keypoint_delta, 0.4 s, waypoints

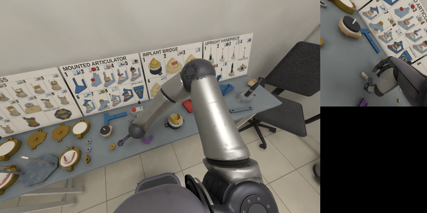R -144 591 267, 0 100 0, -45 0 89, 9, tips 15 24 91, 15 55 92, 6 37 62, -8 34 56. Base. Head -14 54. Camera 616, 0 81 59, 100 0 0

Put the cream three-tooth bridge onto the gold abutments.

R499526499499499499499499499t500500500i500501500m500500500r500500499
